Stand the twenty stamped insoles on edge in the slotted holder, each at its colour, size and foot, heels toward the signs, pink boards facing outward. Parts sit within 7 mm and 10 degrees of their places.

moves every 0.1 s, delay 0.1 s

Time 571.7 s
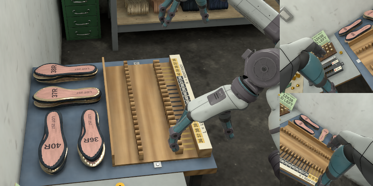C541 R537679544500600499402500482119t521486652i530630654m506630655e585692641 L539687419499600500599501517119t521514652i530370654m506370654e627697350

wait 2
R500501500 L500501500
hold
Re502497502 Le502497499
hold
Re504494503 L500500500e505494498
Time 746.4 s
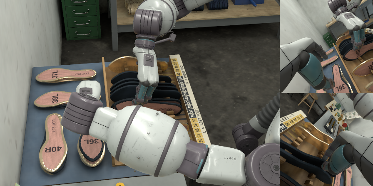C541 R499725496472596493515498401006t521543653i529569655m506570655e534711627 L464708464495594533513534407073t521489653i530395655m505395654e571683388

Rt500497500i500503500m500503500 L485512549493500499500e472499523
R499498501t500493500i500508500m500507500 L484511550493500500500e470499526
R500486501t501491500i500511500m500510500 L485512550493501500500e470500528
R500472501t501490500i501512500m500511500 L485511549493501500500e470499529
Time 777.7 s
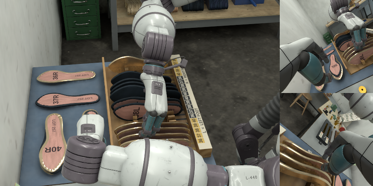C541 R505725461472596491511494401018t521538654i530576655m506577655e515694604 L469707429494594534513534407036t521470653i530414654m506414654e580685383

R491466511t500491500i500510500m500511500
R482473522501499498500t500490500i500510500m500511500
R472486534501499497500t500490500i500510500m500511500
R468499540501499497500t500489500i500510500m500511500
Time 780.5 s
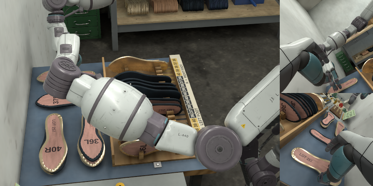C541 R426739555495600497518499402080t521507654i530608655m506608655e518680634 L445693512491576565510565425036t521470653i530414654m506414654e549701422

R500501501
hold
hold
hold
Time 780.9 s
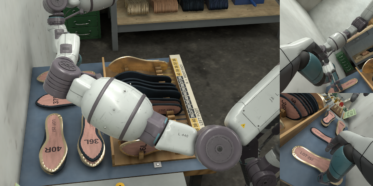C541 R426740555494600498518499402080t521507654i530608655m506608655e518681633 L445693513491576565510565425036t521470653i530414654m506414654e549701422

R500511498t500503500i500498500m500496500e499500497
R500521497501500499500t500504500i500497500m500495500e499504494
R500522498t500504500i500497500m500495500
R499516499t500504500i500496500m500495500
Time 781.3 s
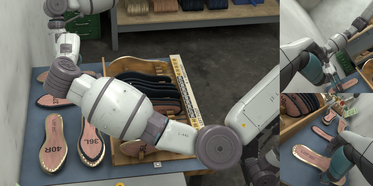C541 R426745555495600499518499402075t521510654i530606655m506604655e518681632 L445693513491576565510565425036t521470653i530414654m506414654e549701422

R498506500t500503500i500496500m500495500
Rt500503500i500496500m500494500
Rt500504500i500496500m500494500
Ri500496500m500494500
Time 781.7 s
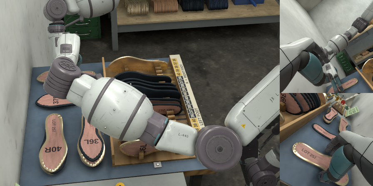C541 R426748554495600498518499402067t521513654i530603655m506598655e518683631 L445693512491576565510565425036t521470653i530414654m506414654e549701422

Rt500499500i500496500m500499500
Ri500496500
Ri500495500m500500499
hold
Ri500495500
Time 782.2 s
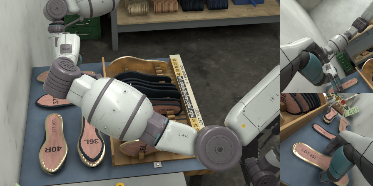C541 R426748554495600498518499402066t521513654i530601655m506597655e518683631 L445693512491576565510565425036t521470653i530414654m506414654e549701422

Ri500495500 L498500501500501499500
Ri500495500 L492500506502505494500
Ri500494500 L484499512505509490500
Ri500494500 L480498516507512487500
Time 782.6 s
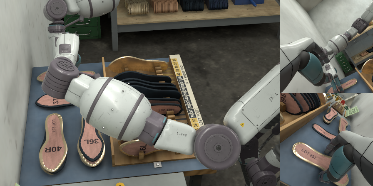C541 R426748554495600498518499402064t521512654i530597655m506597654e518683631 L444693513495575566510566425036t521470653i530414654m506414654e547700424

Ri500494500 L481498516506512487500
Ri500493499 L488499510503508492500
R501501501i500493499 L496500504501503497500
R502492500499500500500i500493500 L500500499
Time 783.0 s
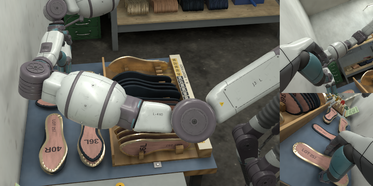C541 R426748554495600498518499402062t521512654i530593655m506596654e518683631 L438692519517568571509571430036t521470653i530414654m506414654e534692440

R503482499496500500500t501506500i500497500m500499500
R504471497490501499500t501516499i500494499m500496500
R507468495486501498500t502524497i499489497m500493498
R508466494483500498500t502523497i499486496
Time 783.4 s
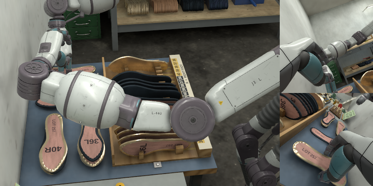C541 R427741553496600492518492402059t521514653i530591655m506595654e519683634 L438692519518568571510571430036t521470653i530414654m506414654e534692440

R509466493482500498500t502524497i499483496m500491498e510505512
R512467491482500498500t501523497e511506512
R515469490482500498500e513510512
R521472488482500498500e516515513
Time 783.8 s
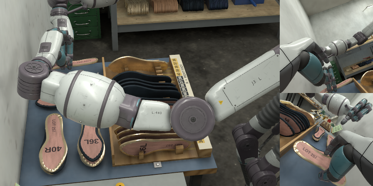C541 R431727550499595468517469406057t521515653i529591654m505594654e523685639 L438692519517568571510571430036t521470653i530414654m506414654e534692440

R526474485482500497500e519519514
R531474482482500497500e521521514
R533476481481500498500e523523512
R534476480481500498500e524523510
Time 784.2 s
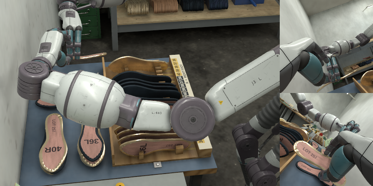C541 R441715543502584446515446417057t521515653i529591654m505594654e530691645 L438692519518568571510571430036t521470653i530414654m506414654e534692440

R531478482483500498500
R520487488489500498500
R508495495
R501500499498499499500
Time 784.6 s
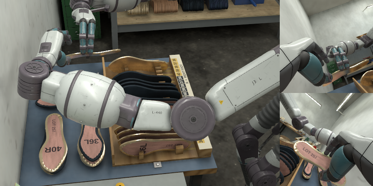C541 R453706536504571430513430430057t521515653i529590654m505594654e539699649 L438692519517568571510571430036t521470653i530414654m506414654e534692440

hold
R500501499
L500501501500499499500t500499500i500501500m500501500
L502509507500497497500t500495500i500504500m500505500
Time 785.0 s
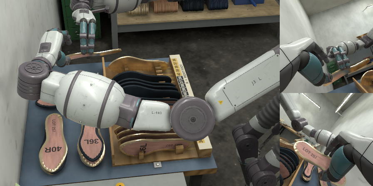C541 R453706536505570428513428431057t521515653i529590654m505594654e539700648 L438692519517568571510571430036t521470653i530414654m506414654e534692440

L503518513501494494500
L504520515501495494500t500496500i500505500m500505500
L503515512500497497500t500497500i500505500m500505500
L502510511t500497500i500505500m500505500e503505501
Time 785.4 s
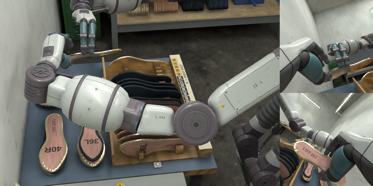C541 R454706536505570428513428431057t521515653i529590654m505594654e539700648 L439698523518566573519571432027t521465653i530418654m506419654e537698440

L502508509500499500500t500497500i500505500m500505500e502504501
L502505505t500496500i500505500m500505500e501503501
Rt500524497i500484497 L501502502t500496500i500505500m500505500e501501500
Lt500496500i500505500m500505500
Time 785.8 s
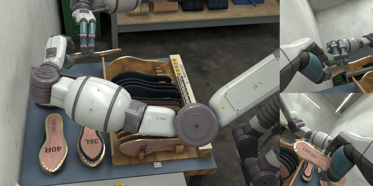C541 R454706536505570428513428431057t521515653i529590654m505594654e539700648 L439701527517566573520570432017t522462653i530424655m506425654e538699441

Lt500496500i500505500m500505500
Lt500496500i500505500m500505500
Lt500498500i500505500m500505500
Lt499500500m500501500
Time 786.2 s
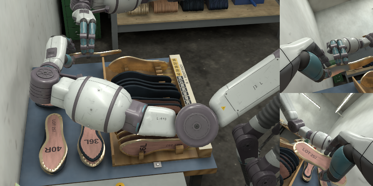C541 R454706536505570428513428431057t521515653i530590655m505594654e539700648 L439701527517566573520570432006t522458653i530431655m506431655e538699441

Lt500493498i500503498m500501499
Rt500512499i500492499m500496499 Lt501486496i499506497m500503498
Rt501500500i500499500m500499500 Lt502482494i499509496m501505497
Rt500499500i500501500m500501500 Lt502484495
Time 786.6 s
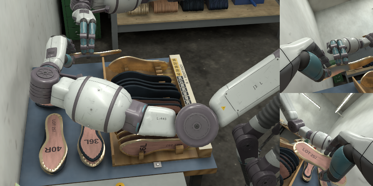C541 R454706536505570428513428431057t520515653i530591655m505595654e539700648 L439701527517566573520570432004t521456653i530432654m506432655e538699441

Li500510496m501506497
R500494506t500501500i500501500m500501500
R499484517t500499500i500501500m500501500
R498477530502500500500t500496500i500505500m500505500
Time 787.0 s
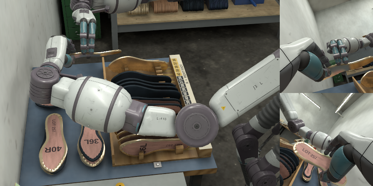C541 R454705536505570428513428431061t520513653i530592655m505596654e539700648 L439701527517566573520570432003t522456653i530433654m506433654e538699441

R498479540504500500500t501496500i500510500m500507500e503478521
R497488547508500500500t501499500i500509500e504475524 L508500508496501500500
R495500549511500499500t501502500e503476521 L521501521490501501500
R495509549513500499500t500503500m501501500e503479518 L532501532485501501500
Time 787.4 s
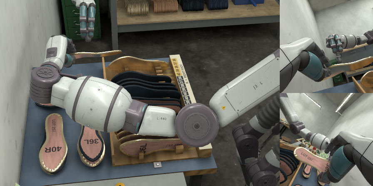C541 R452697552505574433513433427072t521510653i530601655m505602654e540692657 L440701528517567572520569430003t522456653i530433654m506432654e538699440

R495511549514500500500e503479516 L536500535483501501500
R495511549515500500500e502479515 L536499535482501501500
R495512549515500499500t500501500e501480513 L536500535482501501500
R494512548514500499500e501481511 L536501535483501501500
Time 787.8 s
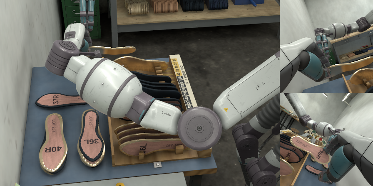C541 R449702573504585448513448416070t521512653i530603655m506603654e541683664 L454702541517582554518551416003t522456653i530433654m506432654e539697435

R494512549514500500500e501482509 L535501536483501502500
R496509538512500500500e500486506 L535500536483501502500
R498505519e500493503 L535501536483501501500
R500502504 L536502535483501501500
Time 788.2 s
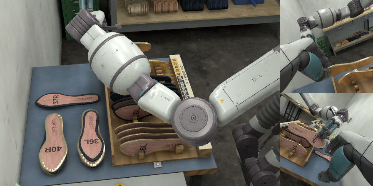C541 R447707592505593464512464408070t521513653i530603655m506603654e542677668 L468703555516594531516529406003t522456653i530433654m506432654e535690435

L535502536483501501500
L527501528486501501500
L514500514
hold
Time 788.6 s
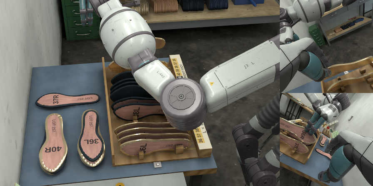C541 R447708594505594466512466407070t521513653i530603655m506603654e542676668 L481705569516598508515506401003t522456653i530433654m506432654e528681443

hold
hold
L500500501
R500500501
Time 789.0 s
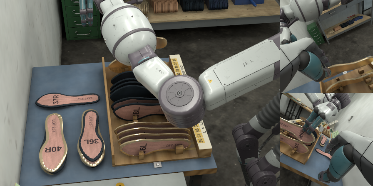C541 R446708593505594466512466407070t521513653i530603655m506603654e542676668 L482705569516598507515505401003t522456653i530433654m506432654e528681443

R500500502 L500499503
L500499502
hold
hold
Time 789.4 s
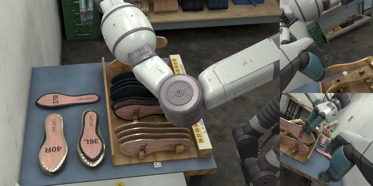C541 R446708594505594466512466407070t521513653i530603655m506603654e542676668 L482705570516598507515505401003t522456653i530433654m506432654e527681444

Rt500497500i500503500m500503500 L503502501499499504500
Ri500504500m500504500 L507503501497499508500
Rt500497500 L509504502496498510500
L508506501497498510500
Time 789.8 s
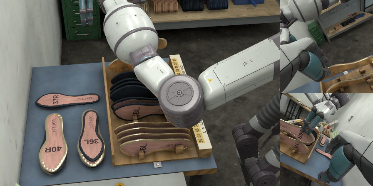C541 R446708594505594466512466407074t521511653i530605655m506606654e542676668 L483705570511599505516504401003t522456653i530433654m506432654e527680443

L505516501498499507500
L502525500
L500525500
L500520499
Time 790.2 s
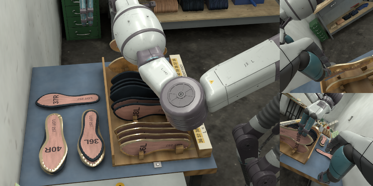C541 R447708594505594466512466407077t521510653i530606655m506607654e542676668 L485711571501600502517502402003t522456653i530433654m506432654e529682441

L501514500500501500500
L501513500500502500500e501503499
L500511500
L500513500
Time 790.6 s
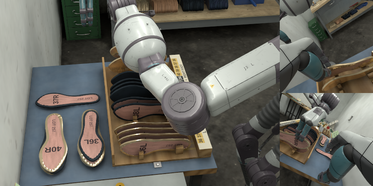C541 R447708594505594466512466407077t521510653i530606655m506607654e542676668 L485718571501600502516502401003t522456653i530433654m506432654e530685441

L500514500
L500513500
L500508500
hold
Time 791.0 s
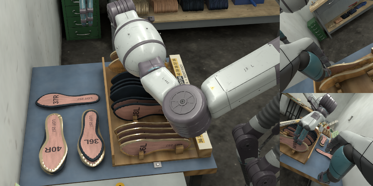C541 R446708594505594466512466407077t521510653i530606655m506607654e542676668 L485724570501600502515502401003t522456653i530433654m506432654e531688441

L500500500
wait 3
L500500499
L500500498
hold
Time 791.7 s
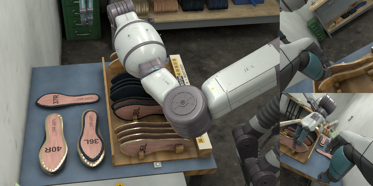C541 R446708594505594466512466407077t521510653i530606655m506607654e542676668 L485725570501600502516502401003t522456653i530433654m506432654e531688441

hold
hold
Lt501491498i500505499m500503499
R499500499 Lt500499500i500501500m500501500
Lt500501500i500500499m500499500
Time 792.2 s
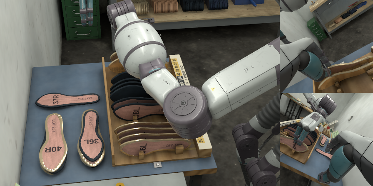C541 R446708594505594466512466407077t521510653i530606655m506607654e542676668 L485725570501600502516502401003t522456653i530432655m506432655e532688441

R500500500 Li500499499
Lt500500499m500499499
Lt500501499i500499500m500499499
Lt500504500i500495501m500495500
